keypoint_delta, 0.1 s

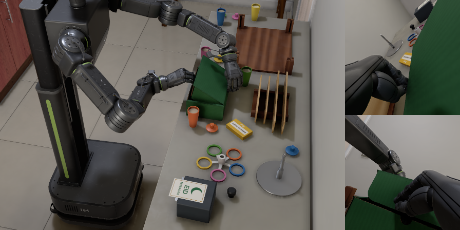R 76 1157 1480, 78 47 41, 56 -82 -13, 0, tips 11 35 104, 19 41 105, 3 42 105, -10 40 101, -23 44 92. L 235 1185 1426, 4 98 -21, -24 21 95, 0, tips 12 -41 100, 21 -39 105, 3 -41 105, -11 -42 102, -23 -44 92. Base. Camera 1257, 0 68 73, 100 0 0

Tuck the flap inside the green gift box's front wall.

R500502500500499501500499501t501504499i500501500m500499500r500502501l500500500 L499500500t495504501i502499500m500503500r500504500l500504500 B500500500
